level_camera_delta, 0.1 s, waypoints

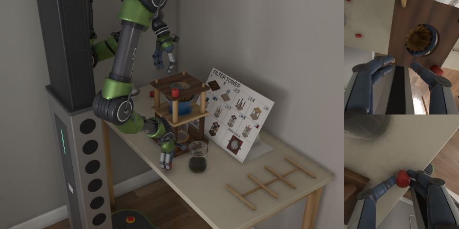R -19 1144 1477, 0 100 0, -33 0 -94, 19, tips 0 -18 144, 12 18 147, -12 18 146. L -35 796 1706, -3 100 1, 66 2 -75, 37, tips 0 28 145, 12 -27 146, -12 -27 146. Base. Camera 1170, 0 52 86, 100 0 0

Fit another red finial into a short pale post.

R499460500500499499486t500516494i500487495m500487496 L470529564501500501501t500499500i500500500m500499500 B500500500
